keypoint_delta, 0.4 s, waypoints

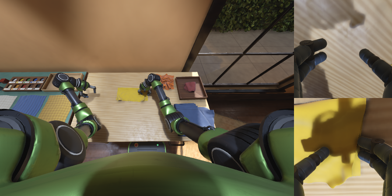R -20 808 473, -1 100 0, 100 1 0, 43, tips 0 -30 144, 12 30 146, -12 31 146. L -478 718 421, 0 100 0, 85 0 53, 50, tips 0 34 145, 12 -33 147, -12 -33 147. Base. Head 0 62. Camera 1625, 0 88 47, 100 0 0

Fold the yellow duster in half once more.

R496501500526501500474501500t500515497i500487498m500487498 L500500500504501503496501498t500500500i500500500m500500500
